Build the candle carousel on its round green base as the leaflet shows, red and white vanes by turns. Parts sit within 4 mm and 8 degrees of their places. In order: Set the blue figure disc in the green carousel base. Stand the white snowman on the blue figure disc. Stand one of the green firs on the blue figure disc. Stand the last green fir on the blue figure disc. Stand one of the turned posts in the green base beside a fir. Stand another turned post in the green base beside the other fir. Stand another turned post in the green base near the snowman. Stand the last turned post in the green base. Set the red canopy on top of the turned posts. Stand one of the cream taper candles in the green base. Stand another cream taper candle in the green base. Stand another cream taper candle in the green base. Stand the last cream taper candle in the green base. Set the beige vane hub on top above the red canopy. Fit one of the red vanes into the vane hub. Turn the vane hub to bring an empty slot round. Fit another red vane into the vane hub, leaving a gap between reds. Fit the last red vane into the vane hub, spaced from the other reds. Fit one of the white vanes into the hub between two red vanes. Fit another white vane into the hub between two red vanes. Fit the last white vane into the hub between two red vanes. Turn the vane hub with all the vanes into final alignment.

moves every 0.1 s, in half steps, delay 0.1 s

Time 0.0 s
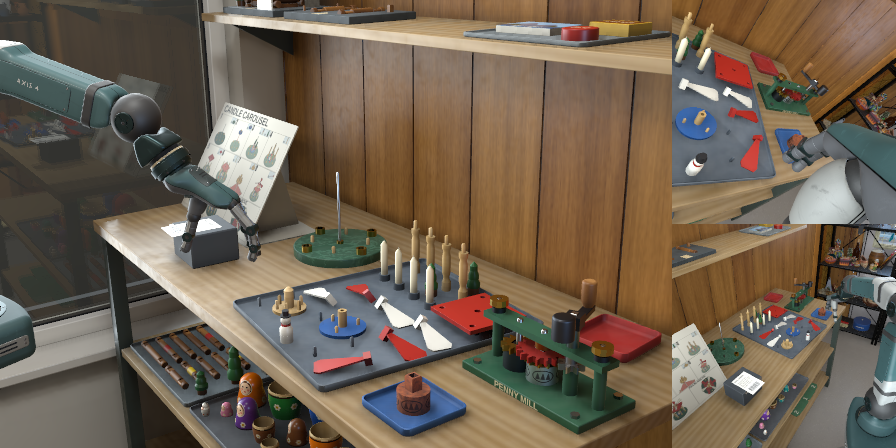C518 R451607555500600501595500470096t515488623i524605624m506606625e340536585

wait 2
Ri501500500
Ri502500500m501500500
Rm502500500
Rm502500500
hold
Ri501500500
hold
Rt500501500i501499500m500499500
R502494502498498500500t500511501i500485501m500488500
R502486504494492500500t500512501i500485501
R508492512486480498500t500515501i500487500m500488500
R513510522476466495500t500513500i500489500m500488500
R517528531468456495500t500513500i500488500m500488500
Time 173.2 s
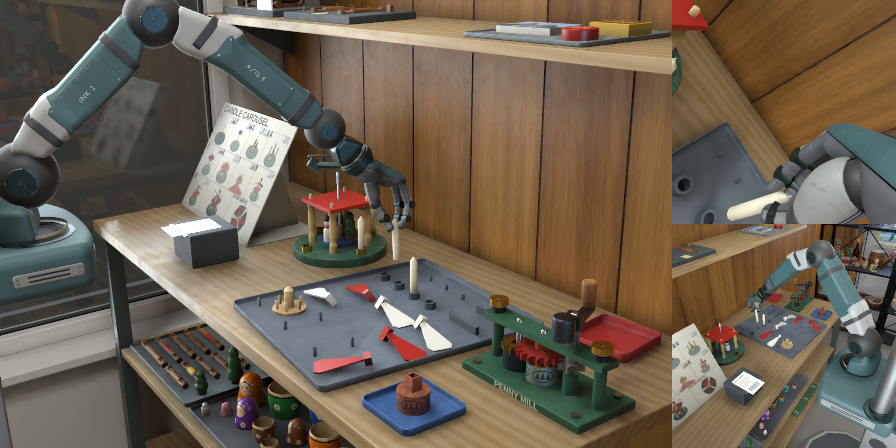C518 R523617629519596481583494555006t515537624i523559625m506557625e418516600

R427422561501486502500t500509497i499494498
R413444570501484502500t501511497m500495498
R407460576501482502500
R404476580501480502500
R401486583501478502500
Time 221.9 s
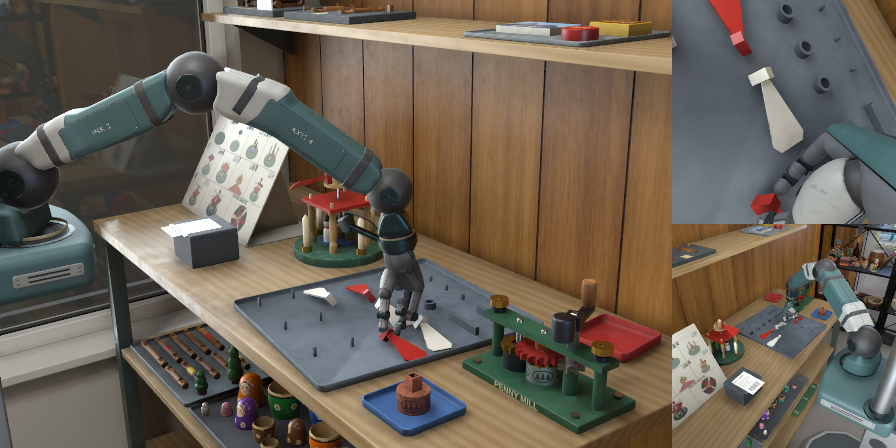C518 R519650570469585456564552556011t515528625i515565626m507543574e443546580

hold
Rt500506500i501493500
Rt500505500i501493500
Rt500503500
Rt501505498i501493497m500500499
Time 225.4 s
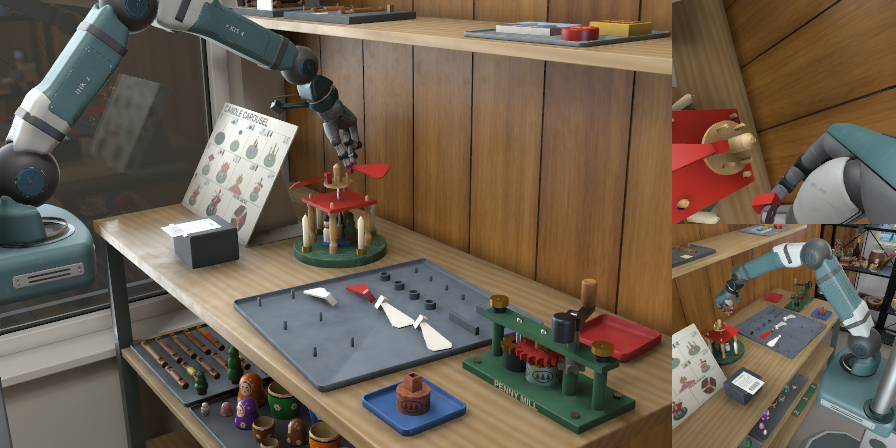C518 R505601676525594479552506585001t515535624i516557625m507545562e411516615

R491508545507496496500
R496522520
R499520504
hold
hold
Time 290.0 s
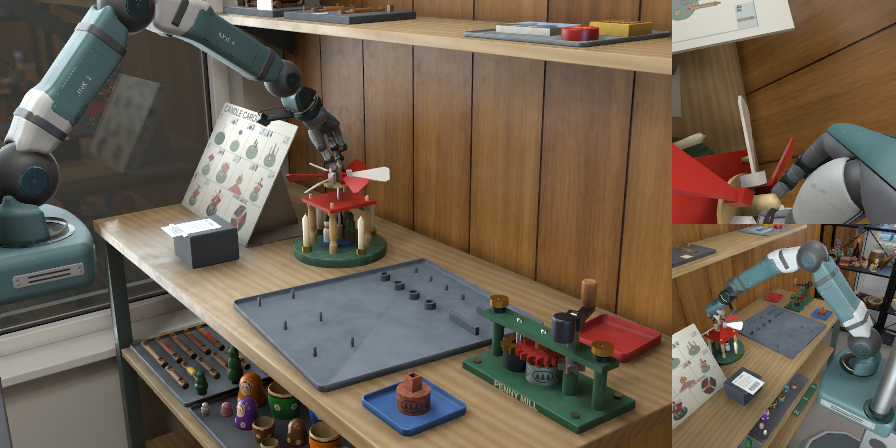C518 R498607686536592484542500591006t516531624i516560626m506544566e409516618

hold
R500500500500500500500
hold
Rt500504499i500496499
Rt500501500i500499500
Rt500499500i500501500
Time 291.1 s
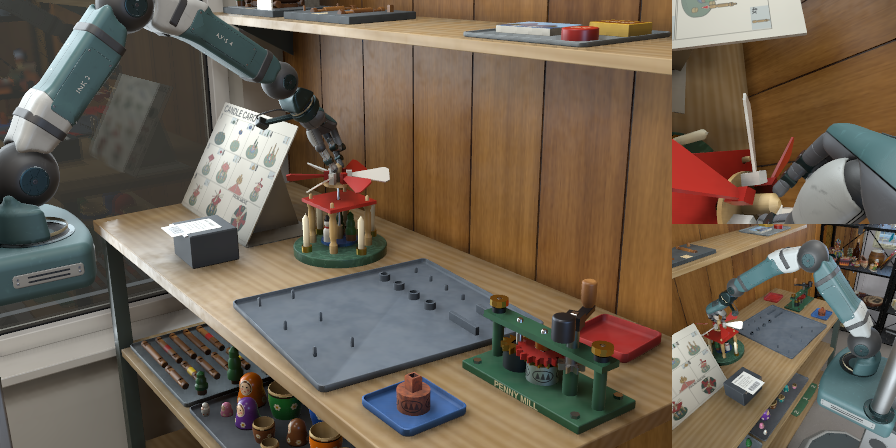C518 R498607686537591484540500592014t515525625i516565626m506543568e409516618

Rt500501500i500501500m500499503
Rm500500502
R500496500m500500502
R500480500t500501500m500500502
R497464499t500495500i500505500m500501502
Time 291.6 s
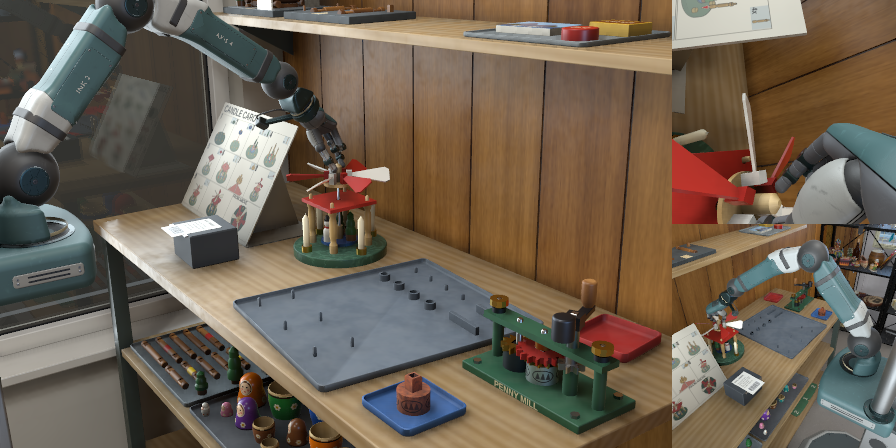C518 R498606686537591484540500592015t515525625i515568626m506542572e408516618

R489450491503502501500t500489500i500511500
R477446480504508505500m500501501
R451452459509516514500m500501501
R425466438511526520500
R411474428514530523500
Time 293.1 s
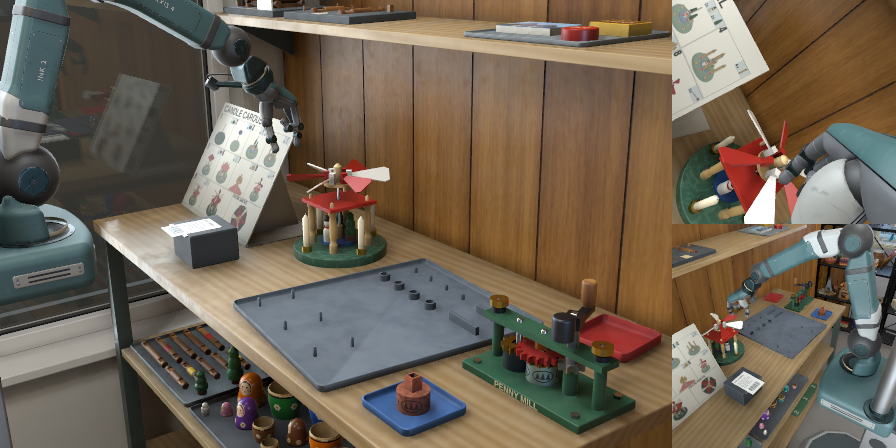C518 R472590666514598489564500576032t515515625i515579626m506544574e385501600

hold
hold
hold
hold
hold
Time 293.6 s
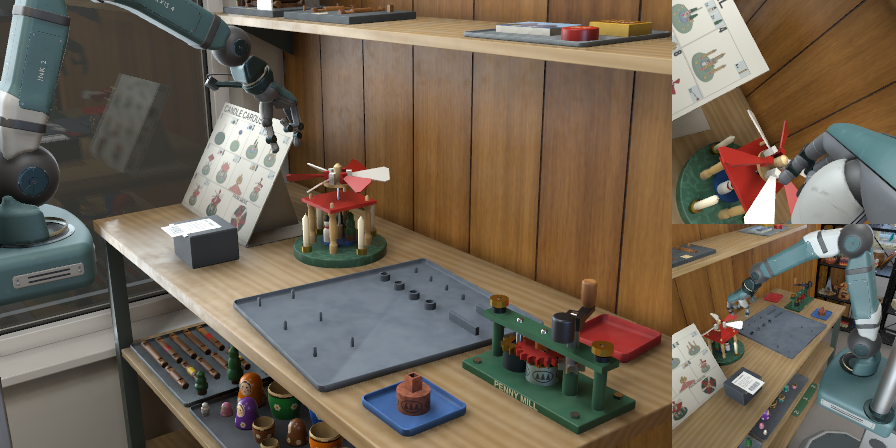C518 R472590666514598489564500576032t515515625i515579626m506544574e385501600

done
